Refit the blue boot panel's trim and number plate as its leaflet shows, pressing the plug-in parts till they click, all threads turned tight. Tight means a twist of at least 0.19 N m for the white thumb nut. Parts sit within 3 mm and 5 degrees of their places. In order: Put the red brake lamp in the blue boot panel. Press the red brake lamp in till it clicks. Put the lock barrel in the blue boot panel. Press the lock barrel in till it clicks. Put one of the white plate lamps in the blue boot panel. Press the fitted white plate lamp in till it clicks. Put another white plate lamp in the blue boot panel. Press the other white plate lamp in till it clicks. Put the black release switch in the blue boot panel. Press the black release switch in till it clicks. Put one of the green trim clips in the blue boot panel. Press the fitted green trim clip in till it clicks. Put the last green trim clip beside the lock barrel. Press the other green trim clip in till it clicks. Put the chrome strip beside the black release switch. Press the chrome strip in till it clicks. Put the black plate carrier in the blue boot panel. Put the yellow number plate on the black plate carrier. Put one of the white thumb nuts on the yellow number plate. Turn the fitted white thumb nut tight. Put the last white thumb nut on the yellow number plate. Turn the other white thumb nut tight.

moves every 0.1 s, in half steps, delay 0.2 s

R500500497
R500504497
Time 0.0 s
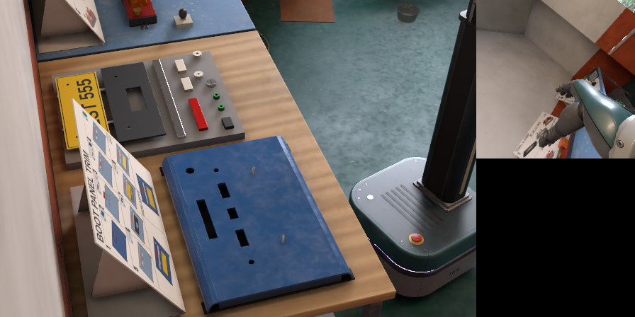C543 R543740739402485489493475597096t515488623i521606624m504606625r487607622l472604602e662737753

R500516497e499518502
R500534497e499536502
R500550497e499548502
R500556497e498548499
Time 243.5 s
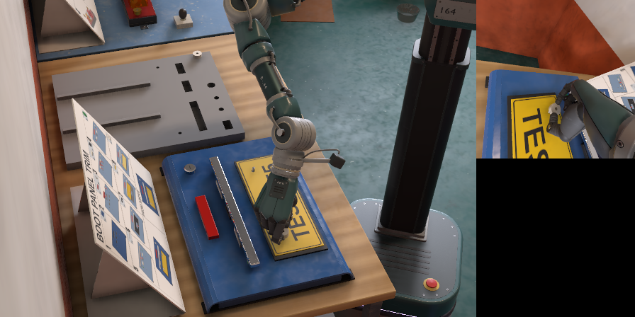C543 R530805511503600499462500408010t517529607i518563608m506545563r490542556l478542551e513726607

hold
hold
R502504501
hold
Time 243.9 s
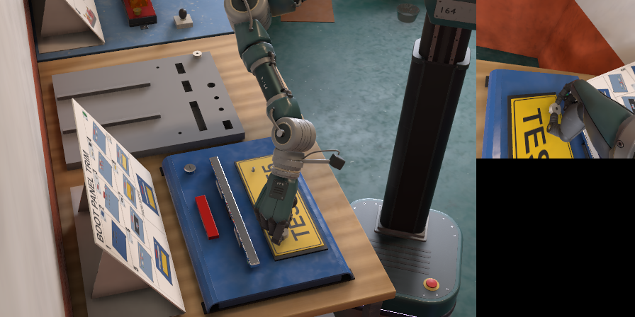C543 R530805511503600499462500408010t517529606i518563608m506545563r490542556l478542551e513726607

hold
R502498501
R502490501
R502488501
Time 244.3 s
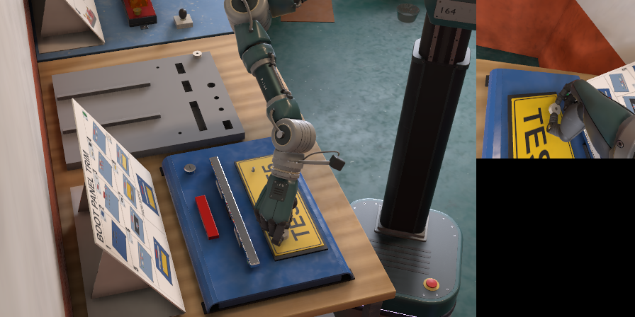C543 R530806511503600499462501408010t517529607i518563608m506545563r490542556l478542551e513726607

R502488501
hold
hold
hold
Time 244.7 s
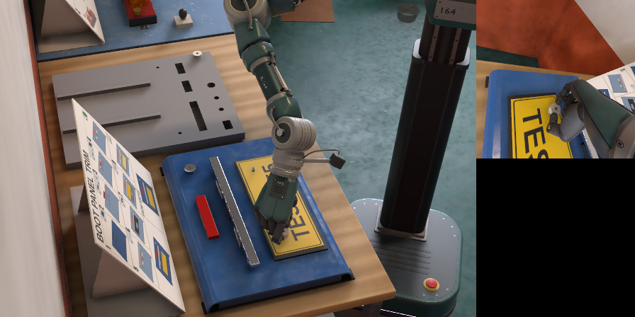C543 R529804511503600499462500408010t517529607i518563608m506545563r490542556l478542551e513725607

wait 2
R506498502501500508500
R508496503502500514500
hold
R503496502499500504500
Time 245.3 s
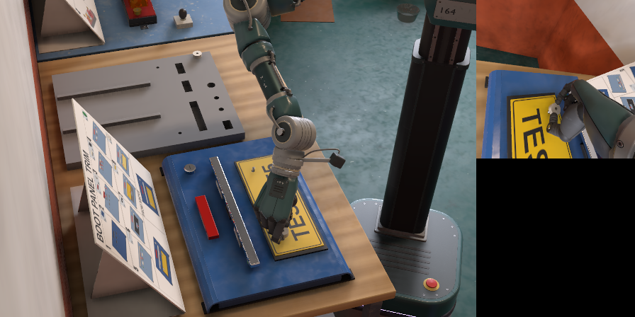C543 R530804511500600500462500408010t517529607i518563608m506545563r490542556l478542551e513726607

R502498501
Rt501504497r500501499
hold
hold
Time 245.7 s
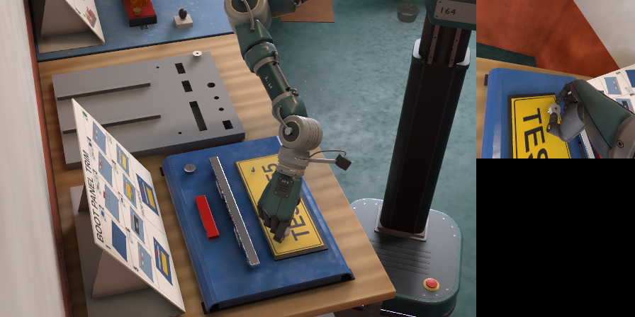C543 R530804512497600500462499408010t517529607i518563608m506545563r490542556l478542551e513726607

hold
hold
R502500501
R502502501
R503504500
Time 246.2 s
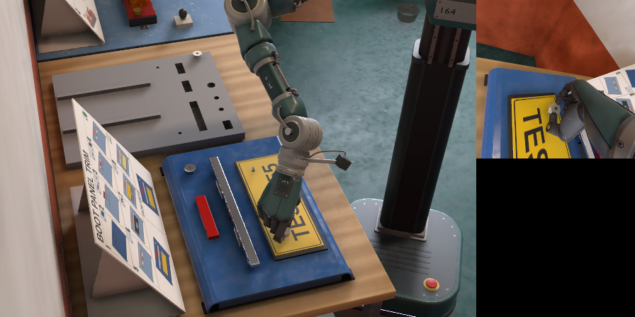C543 R530804511497600500462499408010t519529607i518563608m506545563r490543556l478542551e513726607

R503504500
R503504502
R503504502
R503506502
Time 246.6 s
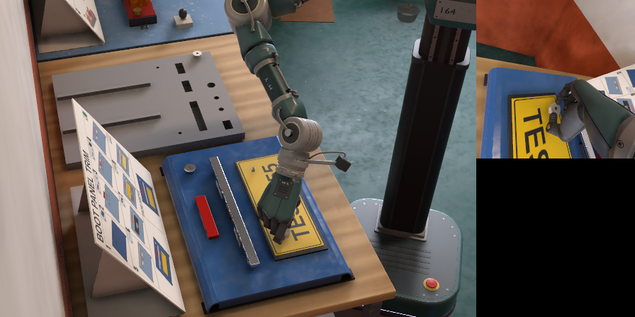C543 R530805511497600500462499408010t519529607i518563608m506545563r490543556l478542551e513726606

hold
hold
hold
hold
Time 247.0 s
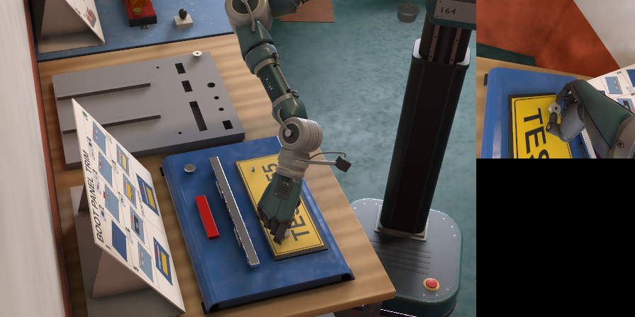C543 R530805511497600500462498408010t519529606i518564608m506545563r490543556l478542551e513727606

hold
R502502501
R502498501
R502494501
R503492502
R503492502
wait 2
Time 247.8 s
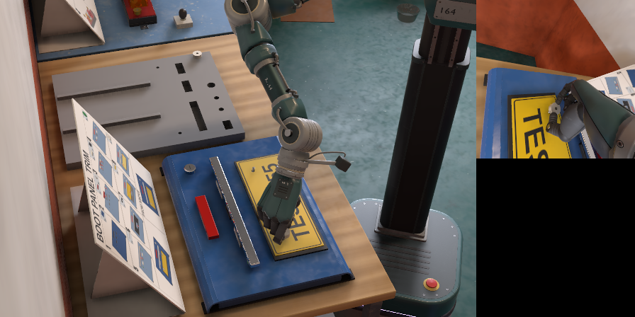C543 R530804511497600500462499408010t519529606i518563608m506545563r490543556l478542551e513726606

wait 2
R500498503503500500500
hold
R502498501503500500500
hold
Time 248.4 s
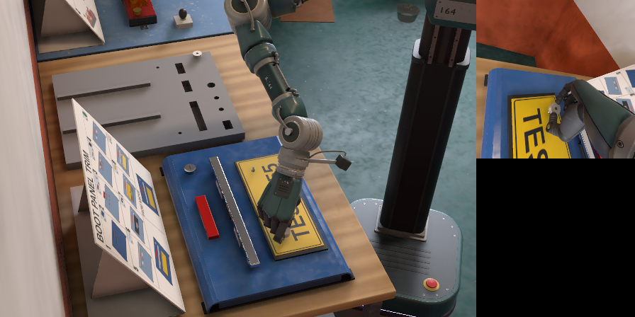C543 R530804511497600501462500408010t519529606i518564608m506545563r490543556l478542551e513726606

R502498501t499504498i501493497
hold
hold
hold
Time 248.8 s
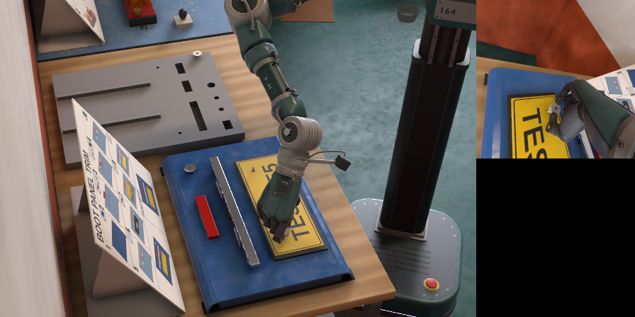C543 R530804511497600502462501408010t519529607i518564608m506545563r490543556l478542551e513726606

hold
R503500502
hold
R503502502
R503504500
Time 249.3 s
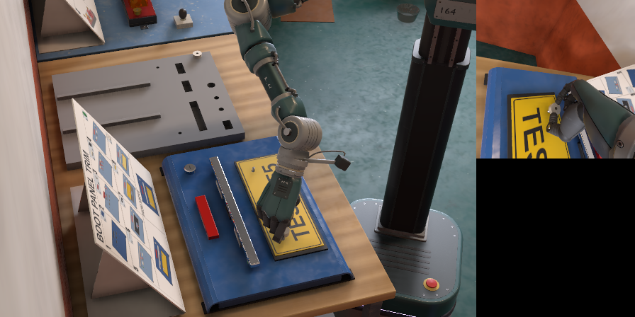C543 R530804512497600502462501408010t518529607i518564608m506545563r490543556l478542551e513726606

R503504500
R502504501
R503504502
R503504502
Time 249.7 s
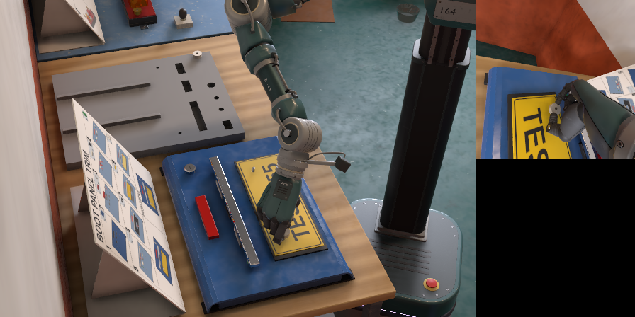C543 R530805511497600502462501408010t518529607i518564608m506545563r490543556l478542551e513726606

hold
R502500501
hold
hold
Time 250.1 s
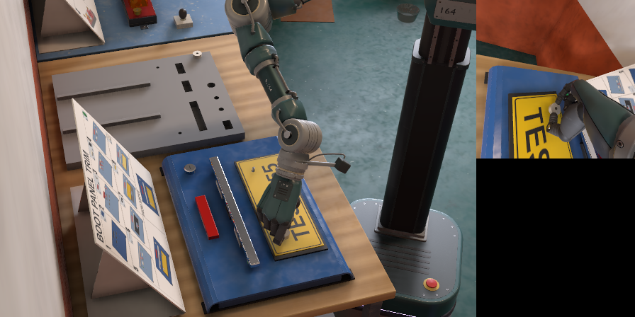C543 R530806512497600502462500408010t518529607i518564608m506545563r490543556l478542551e513727606

hold
R502502501
R502506501
R502506501
R503506502
hold
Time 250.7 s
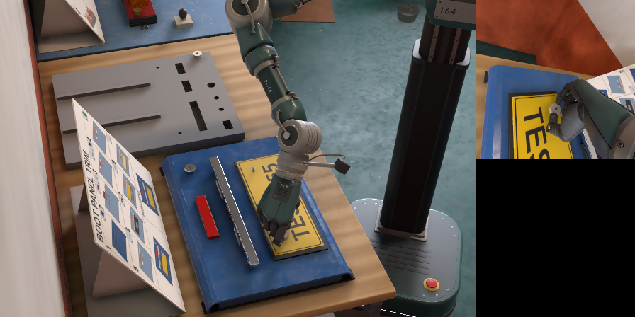C543 R530806511497600502462501408010t518529607i518564608m506545563r490543556l478542551e514727606

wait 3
R502502501
hold
hold
R503502502500532500500t499505497i501491496e507506483
R503502502500564500500t500507497i502489495
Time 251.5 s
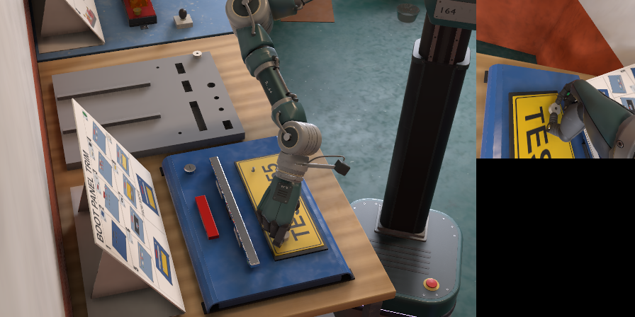C543 R530807512497600502462500408010t518529607i518564608m506545563r490543556l478542551e514728606

R503502502502582501500
R505502504502584501500t501508496
R505502504500586500500
R505502504500580500500
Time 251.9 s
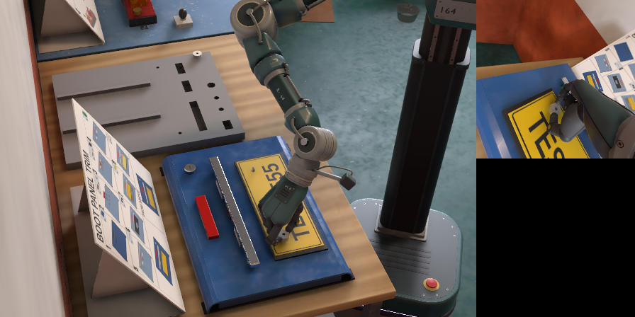C543 R530807512498600503428501431010t517529607i519563608m506545563r490543556l478542551e516731601

R506502502502552501500
R506502502502522501500
hold
hold
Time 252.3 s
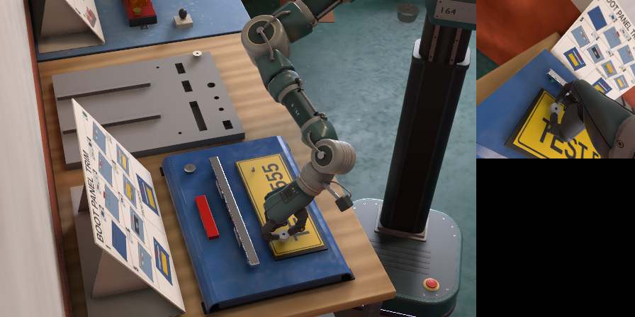C543 R530807512499600503405500469010t517529607i519564608m506545563r490543556l478542551e523737592

R503500502500532500500e515504476
R503500502501564498500
R504500501501582498500
R504500501500584500500
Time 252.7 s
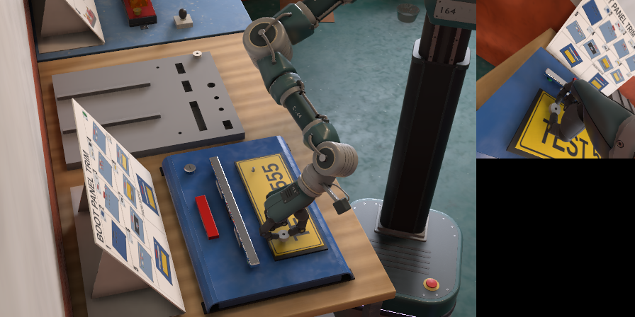C543 R530807512500600503402500482010t518529607i519563608m506545563r490543556l478542551e524737591

R504500501502584501500
R504500501502578501500
R504502501500552500500
R504500501500522500500
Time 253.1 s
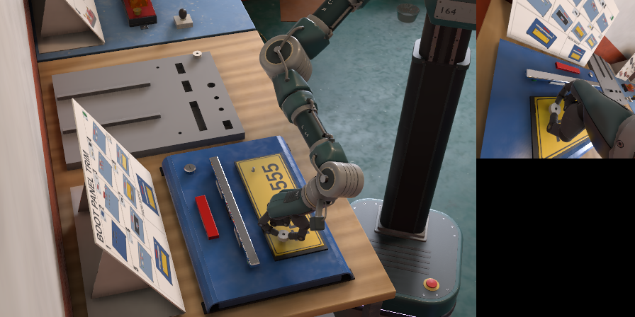C543 R530807512502600503408500539010t517529607i519563608m506545563r490543556l478542551e533742581

hold
hold
R503500502500532500500e518496478
R503500502500564500500
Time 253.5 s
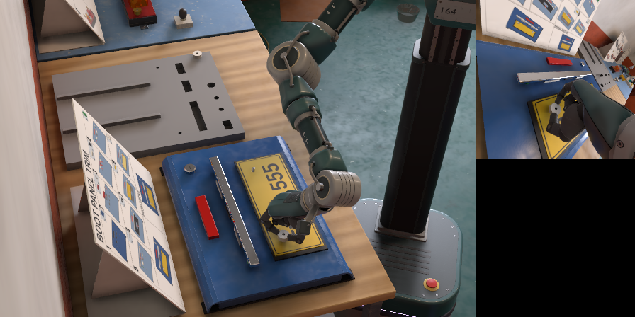C543 R530807512502600503415500553010t517529607i519563608m506545563r490543556l478542551e538743577

R504500501500582500500
R504500501500582500500
R504500501500584500500
R504500501500578500500
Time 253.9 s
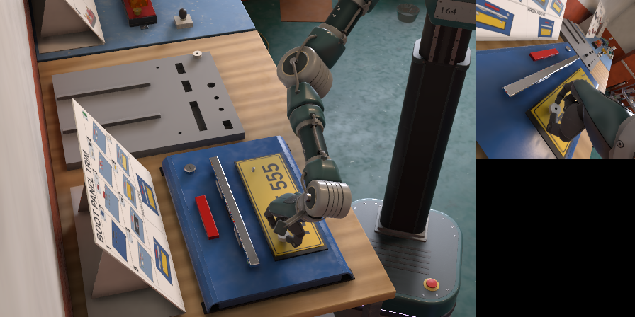C543 R531807512503600502444501583010t518529607i519563608m506545563r490543556l478542551e543743571

R503500502500550500500
R503500502500520500500
hold
hold
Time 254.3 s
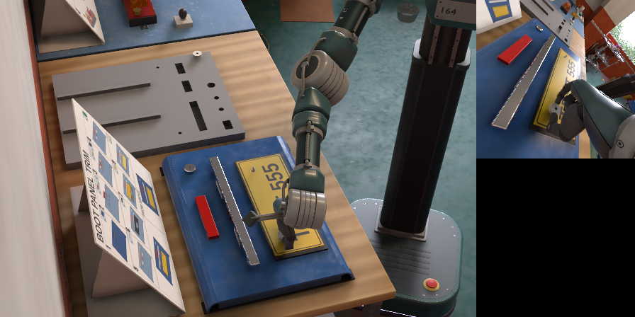C543 R531807511504600500486500599010t518529607i519563608m506545563r490543556l478542551e551740563

Rt501506497i501492496
R503500502500496500500t500502499i500497499
Rt500499500i500501500
R503500502499488502500t500498500
R500500503499454502500t499497500i500502500
R499498504499414502500t499497500i500502500e455516542
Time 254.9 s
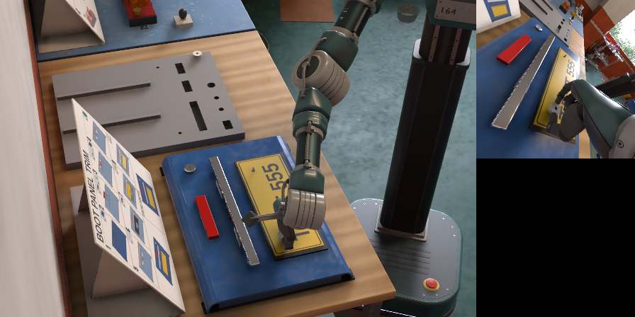C543 R531807511504600500485500599010t518529607i519564608m506545563r490543556l478542551e551740563

R499498504500390500500t499495500i499506500m500500502r500499501l500499501
R499498504500384500500t500497500i499506499m500499506r500499502
R499498502498384499500i499503499r500498506l500499504
R499498502497384500500i499500500m500500506r500499504l501499503e430484566
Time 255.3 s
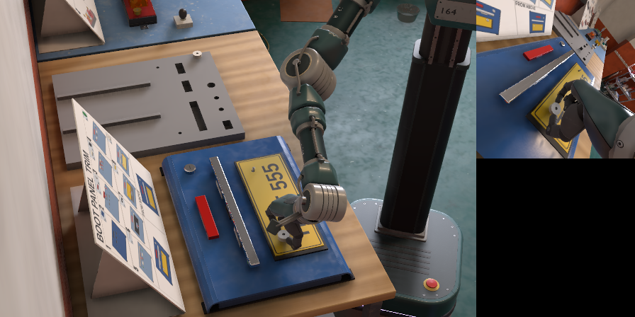C543 R531807512503600502432500573018t517524607i518569608m506545564r490542556l478541551e540743574

R499498502497382500500i499499500m500500506l501499506
R502500501500382500500r500500502
R502500501500382500500l500499504e436462572
R501498498498384499500m500500501r500500502l500500502
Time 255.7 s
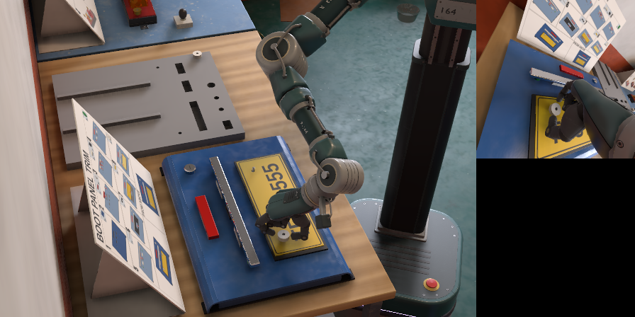C543 R530807512501600503401500510019t517523607i517571608m506544571r490541561l478540555e530740584

R500498500498384499500r500500502
R501498498497384500500r500500502l501500501e456454564
R501498498497390500500r500500502
R500496497498396499500r500500502e472448532
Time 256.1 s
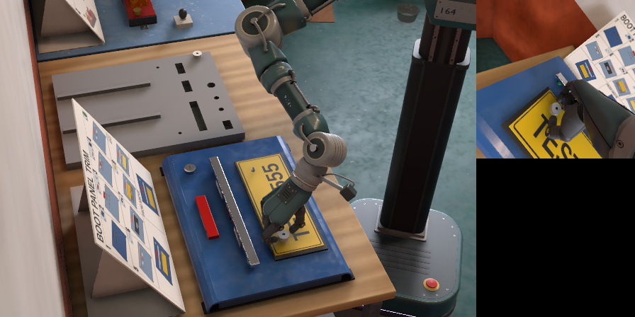C543 R530808512498600504424501435019t517523607i517571608m506544574r490541563l478539559e518733599

R500496497498412499500
R496494495497434498500
R500496497497448498500
R500496497498452499500
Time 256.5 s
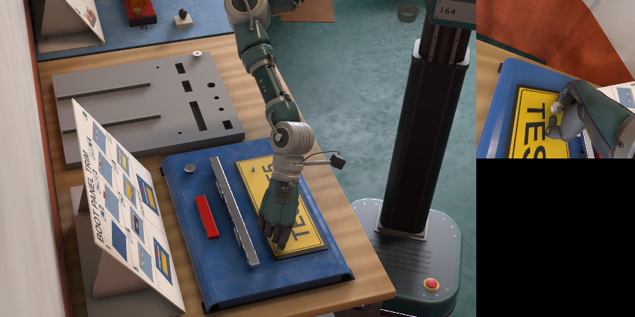C543 R530808512496600502487502401019t517523607i517571608m506544574r490541566l479539560e512724606

R501498498500452500500
R501498498500452500500
R503498500500450500500
R504496501500450500500
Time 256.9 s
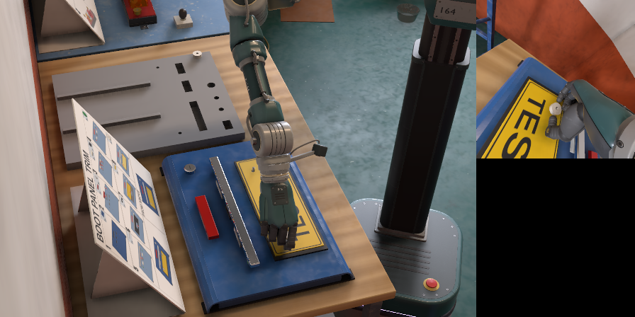C543 R530808511496600500525501403019t517523607i517571608m506544574r490541566l479539560e512719604

R506498502498450499500e511536498
R506498502498446499500e517550493
R504500501500428500500e530562475
R504498501500410500500
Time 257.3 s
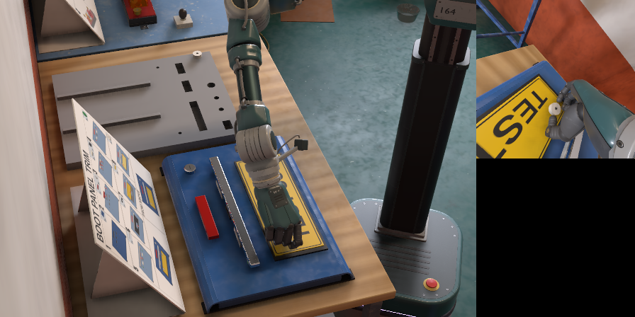C543 R530808511496600499553501415019t517523607i517571608m506544574r490541566l479539560e513722603

R507498500498428499500
R504496501498464499500
hold
hold
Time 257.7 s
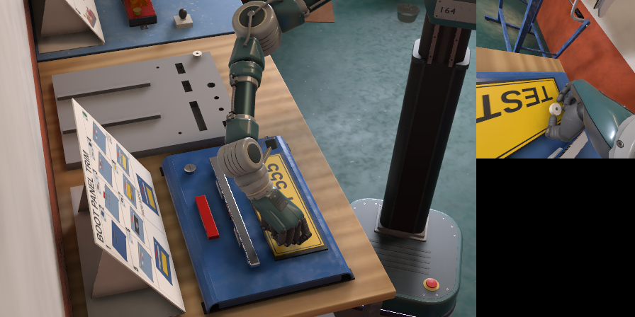C543 R531808510498600497588500452019t517523607i517571608m506544574r490541566l479539560e519731596

hold
Rt500505500i500496500
Ri500495500
Ri501495500
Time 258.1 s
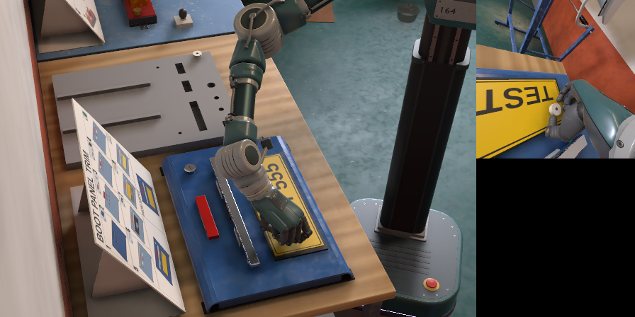C543 R530808511499600497589500455019t517523607i517570608m506544574r490541566l479539560e519731595

Rt500501500i501495500
Rt500497500i501495500
Rt500498500i500499500
Rt500503498i500497498m500500499r500500499l500500499
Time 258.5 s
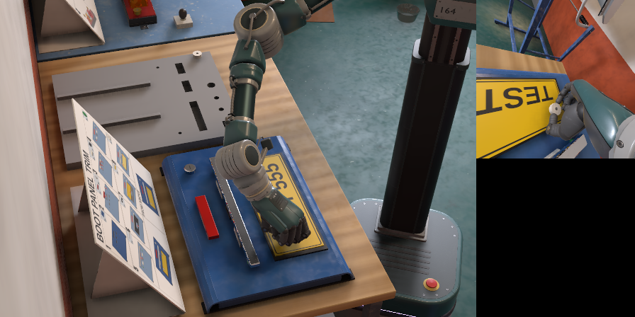C543 R530808511498600497589500455012t517527607i518565608m506544574r490541566l479539560e519731595

Rt500508497i501494496m500500497r500500497l500500497
Rt500509497i501492496l501500497
Rm500500497r500500497
Rt501509497i502490496m500500497r500500497l501501497
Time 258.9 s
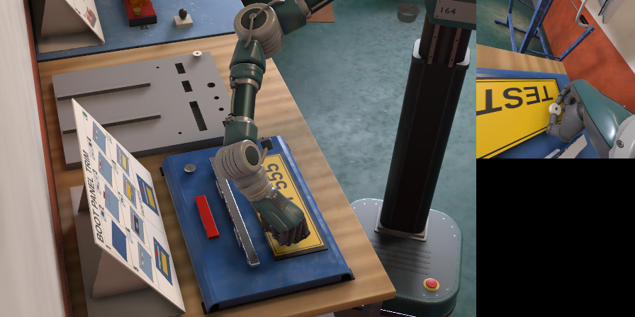C543 R530808511498600497589500455011t517528606i518563607m506544572r490541563l479539557e519731595

Rm500500497
Rm500500497r500500497l500500498
R504500501500502500500m500500497r500501497l500500498
R502500501500534500500
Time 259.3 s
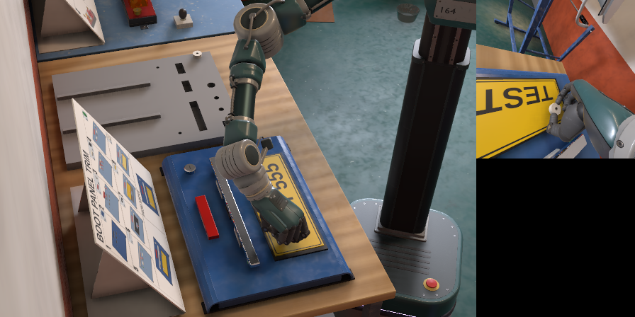C543 R530807511498600497589500455010t517528607i518563608m506544568r490541561l479540555e519731595

R500500503502574501500m500500497r500501498l500501498
R499500504502588501500e469472554
R499500504500574500500m500501498r500501498
R500502503500562500500m500501498l500501499
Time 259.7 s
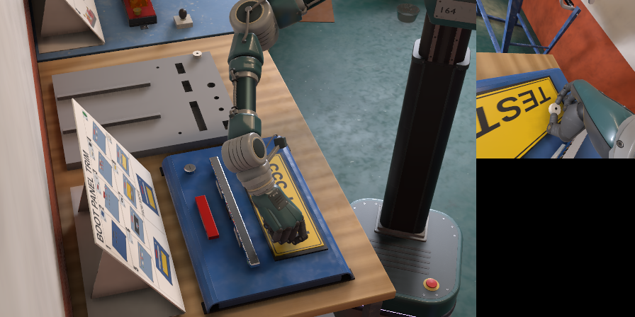C543 R530807511497600499571501430010t517529607i518563608m506544565r490541558l479540552e517730600

R500502503499556502500
R502502504499556502500e491476506
R502502504500554500500
R502502504500554500500
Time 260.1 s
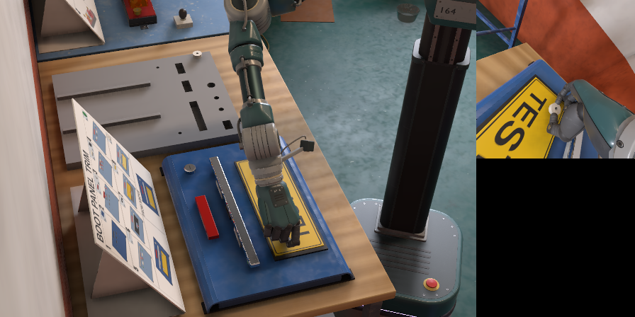C543 R530807511496600500531501405010t517529607i518563608m506545563r490542556l478542551e512723606

R502502504500554500500
R502502504500556500500
R502502504500570500500
R502502504500586500500
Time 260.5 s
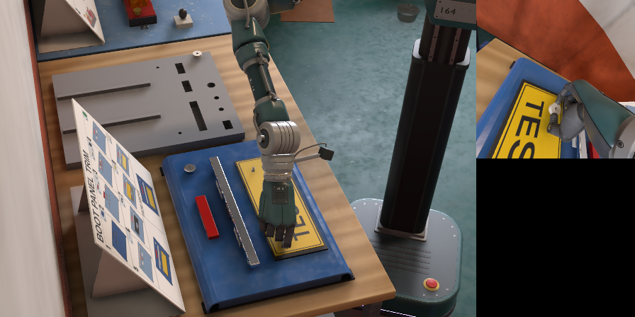C543 R530807511497600501499501400010t517529607i518563608m506545562r490542556l478542551e512724607

R502502504502602501500e525542469
R502500504502612501500
R503500502502618501500
R503500502502620501500e553546427
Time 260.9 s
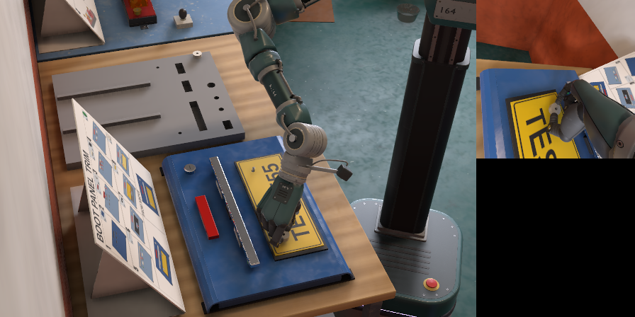C543 R530807512498600503434501425010t517529607i518563608m506545562r490542556l478542551e517733602

R503500502502620501500
R503500502502618501500
R505500504503618500500e571530423
R505500504503620500500
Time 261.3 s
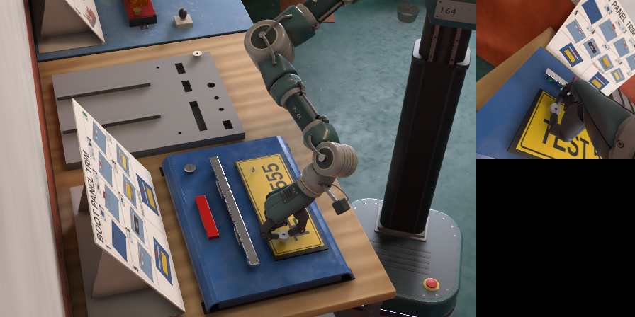C543 R530807512501600502400501497010t516529607i518563608m506545562r490542556l478542551e528742588

R504500501503620500500
R504500501503620500500
R504500501504618498500e568486426
R504500501504618498500t503508495i501491496r499501499
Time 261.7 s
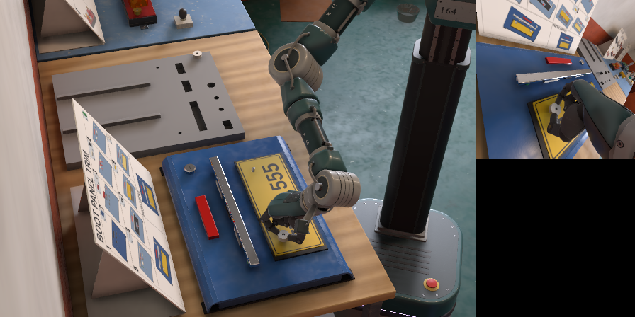C543 R530807512502600501430501571010t516529607i518563608m506545562r490542556l478542551e542745574

R506500502503594500500
R506500502500552500500
hold
hold
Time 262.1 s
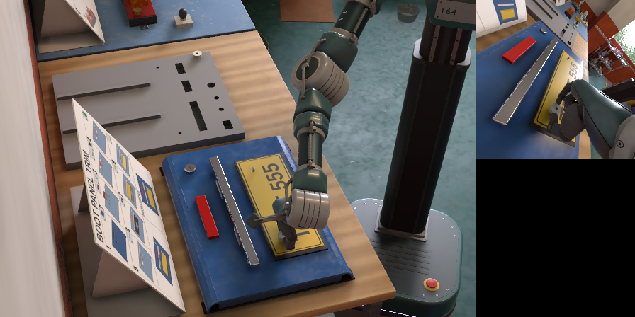C543 R531807511503600500485500599010t517529607i518564608m506545562r490543556l478542551e551741563

hold
R503498502501498498500t501504498i501495498
Rt499500500i500499500
R503498502500496500500t500499500i500501500
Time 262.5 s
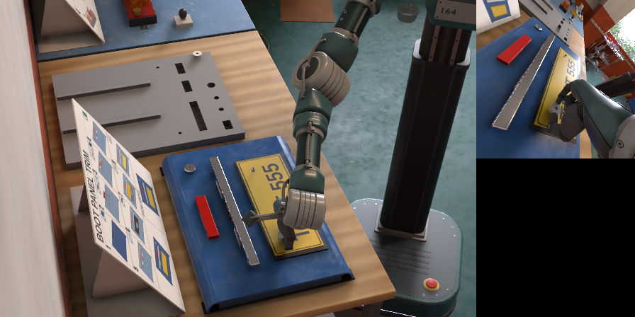C543 R531807511503600500485501599010t518529607i518564608m506545562r490543556l478542551e551741564

R502498504500490500500t500498500i500502500
R502500504500454500500t500497500i500502500
R502498504499416502500t500497501i500503500e460518542
R501498506497392500500t499496500i499505500m500499504r500499504l500499502
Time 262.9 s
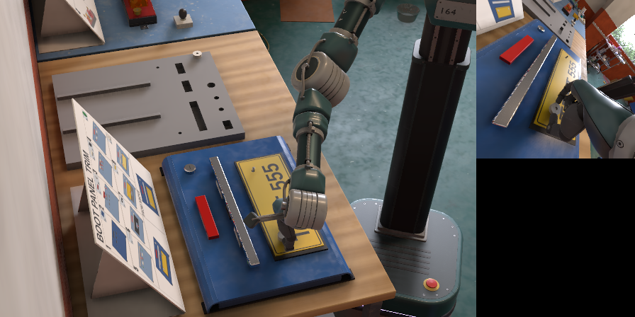C543 R531807511504600501473500596014t517527607i517566608m506545562r490543556l478542551e550742565

R499498504497386500500i499504499m500499506l501498505
R499500504500384500500m500500507r500498507l500499504
R502498501500382500500m500500506e430482563
R500500500500382500500i500499500m500500505r500501503l500500502
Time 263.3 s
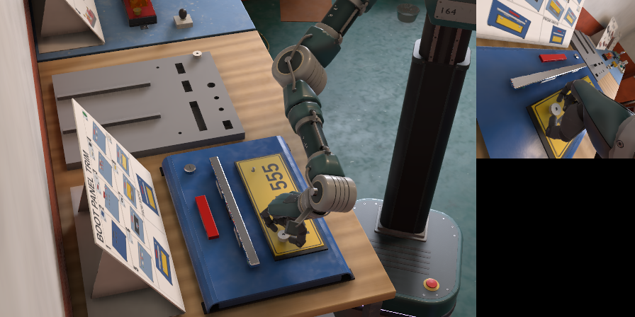C543 R530807512502600503413501549019t517523607i517571607m506544568r490541560l478540555e537744578

R500498500499382502500m500500504r500500502
R500498500497384500500r500500502e435462576
R500498500498384499500l500500502
R500498500498382499500r500500501
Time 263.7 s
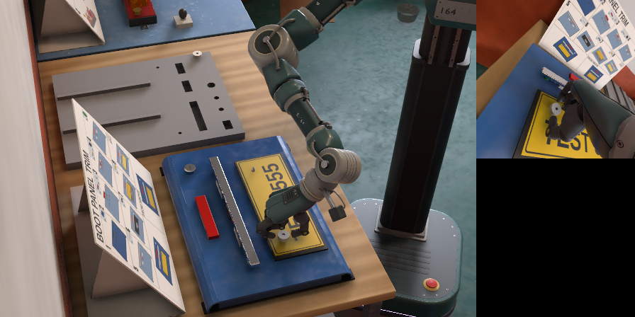C543 R530808512499600504405500470019t517523607i517570607m506544574r490541564l478540557e524738592

R501498498498384499500r500499501l501500501
R500498497498390499500l501500501e463452552
R501498496498398499500e470444528
R500496497497412498500l500499501
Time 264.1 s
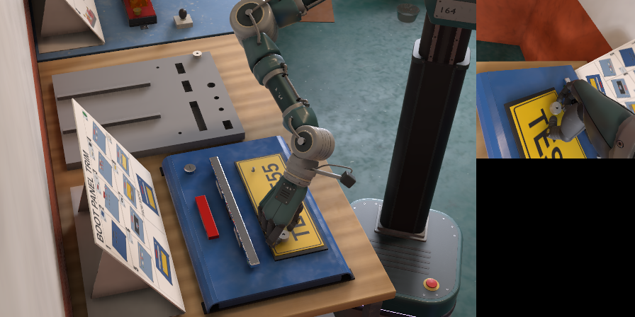C543 R530808512497600504447501415019t517523607i517570607m506544574r490540566l478540559e517732603

R500494497497432498500
R500494497498446499500
R500496497498450499500
R500496497498448499500
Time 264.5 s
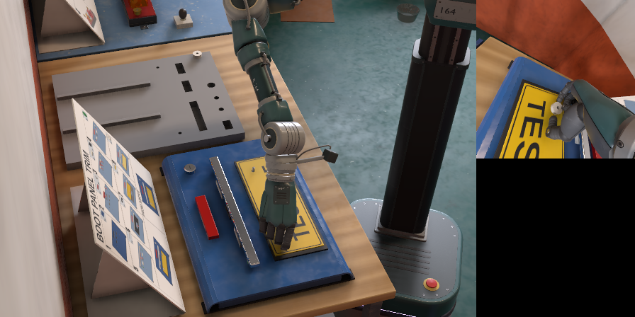C543 R530808512496600501506501400019t517523607i517570607m506544574r490540566l478539560e512722606

R500498497498448499500
R504496498500448500500
R504498501500450500500
R504496501498448499500e514542495
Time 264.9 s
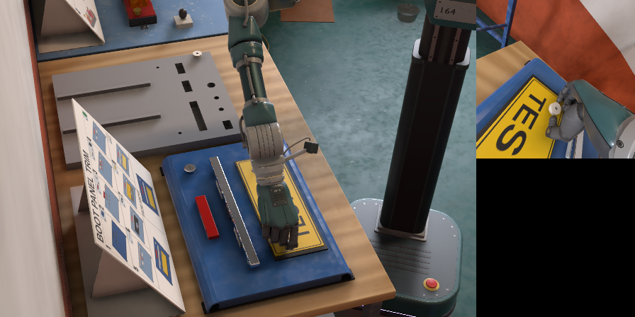C543 R530808511497600500536501407019t517523607i517570607m506544574r490540566l478539560e512720604

R504498501498438499500e523558489
R505500504500418500500e536566467
R506498502498414499500
R506498502498442499500
